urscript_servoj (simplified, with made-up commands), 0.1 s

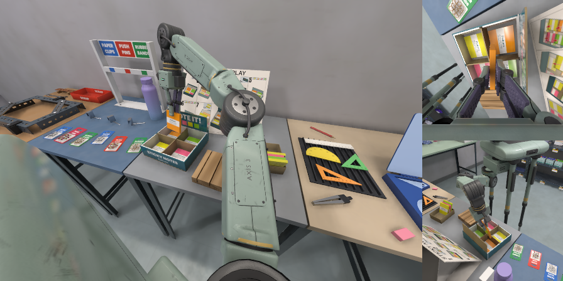R joints -25 113 -82 50 -63 116 -5, 556 475 165, -23 -5 -97, 97 -3 -23, 10. Torso joints 603. Base. Camera 225 50 443, 62 45 -64, 58 -81 0
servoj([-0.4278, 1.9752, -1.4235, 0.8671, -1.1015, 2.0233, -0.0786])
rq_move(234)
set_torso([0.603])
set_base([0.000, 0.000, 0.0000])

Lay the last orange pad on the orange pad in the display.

servoj([-0.5182, 1.9609, -1.4676, 0.7739, -1.1152, 2.0039, -0.3069])
rq_move(240)
set_base([0.000, 0.000, -0.0002])
